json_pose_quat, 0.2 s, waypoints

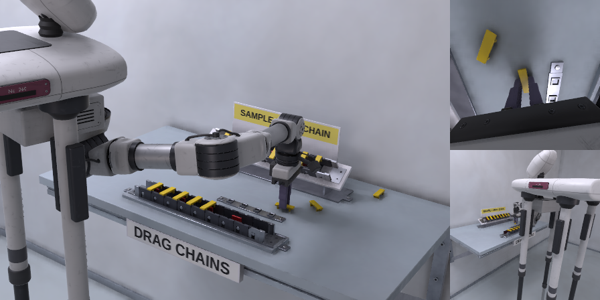R 728 -228 872, 0 0 -100, -91 -40 0, 15. Base. Camera -524 -1319 1674, 63 68 -37, 74 -67 4
{"arm": {"position": [0.728, -0.228, 0.872], "rotation": [0.000, 0.838, -0.546, 0.001], "gripper": 0.015}, "base": [0.000, 0.000, 0.000]}

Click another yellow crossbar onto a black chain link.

{"arm": {"position": [0.727, -0.227, 0.886], "rotation": [-0.002, 0.841, -0.541, 0.001], "gripper": 0.007}}
